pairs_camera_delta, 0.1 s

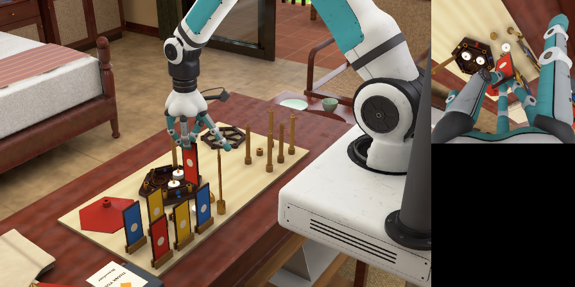R -70 -2 1349, 3 88 47, -67 37 -64, 4, tips 0 -10 147, 104 -34 137, 6 8 148, -7 8 147, -101 -33 139. Base. Camera 875, -4 -87 -49

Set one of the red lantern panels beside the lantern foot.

position x=-2 y=-15 z=+12 rotation rx=+0.4 ry=+7.8 rz=+4.4 grip=-4 thumb thumb_x=+0 thumb_y=+3 thumb_z=-1 index index_x=+4 index_y=-1 index_z=-3 middle middle_x=-3 middle_y=-4 middle_z=-2 ring ring_x=+3 ring_y=-3 ring_z=-2 little little_x=-2 little_y=+0 little_z=-2
